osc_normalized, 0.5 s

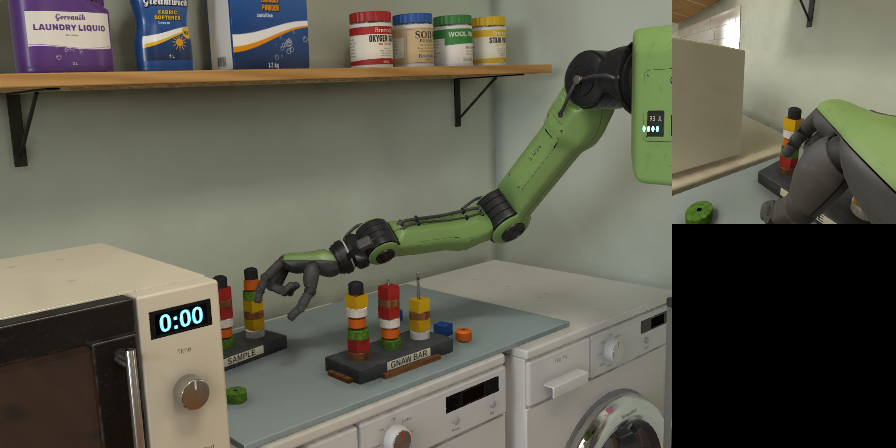R 588 -453 144, 64 10 -76, 60 -68 42, 35, tips 15 12 124, 15 82 126, 7 44 74, -10 40 66. Base. Camera 1114 745 508, -47 -86 -17, -87 49 -5

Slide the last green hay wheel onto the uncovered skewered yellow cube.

[0.509, 0.270, -0.379, 0.346, 0.405, -0.263, 0.27, 0.000, 0.000, 0.000, 0.000, 0.000, 0.000, 0.000, 0.000, 0.000, 0.000, 0.000, 0.000, 0.000, 0.000, 0.000]
